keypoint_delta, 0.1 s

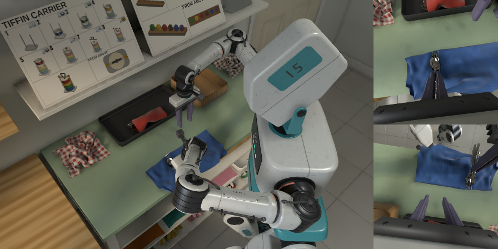R -5 1050 978, 0 100 0, -76 0 -65, 45. L -32 1126 784, -27 91 31, 76 0 65, 5. Base. Camera 1942, 0 74 67, 100 0 0

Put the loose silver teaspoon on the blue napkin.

L500500500506500505494500495 B500500500
